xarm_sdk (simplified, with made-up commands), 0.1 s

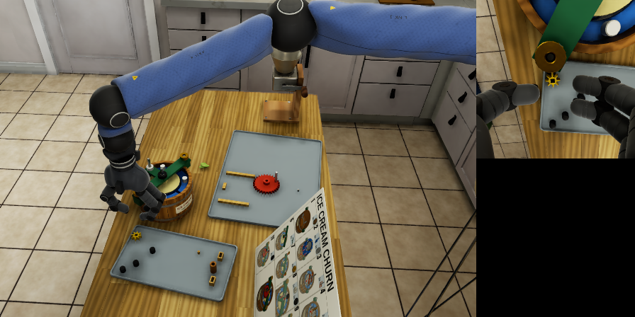R 985 -27 91, -1 1 -100, -100 0 1, 36, tips 0 -30 159, 15 28 160, -15 29 160. Base. Camera 581 627 947, 14 -73 -67, -98 -20 1
arm.set_servo_cartesian([985.3, -27.2, 91.5, 179.3, 0.5, -89.8])
arm.set_gripper_position(201)
arm.move_thumb(0.0, -29.8, 158.7)
arm.move_index(15.2, 28.3, 160.1)
arm.move_middle(-15.2, 29.0, 159.7)
base.move(0.0, 0.0, 0.0)

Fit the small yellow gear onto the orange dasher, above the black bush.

arm.set_servo_cartesian([1008.1, -29.5, 49.8, 180.3, 0.4, -102.3])
arm.move_thumb(0.0, -29.7, 158.7)
arm.move_index(15.2, 28.1, 160.1)
arm.move_middle(-15.2, 29.8, 160.0)
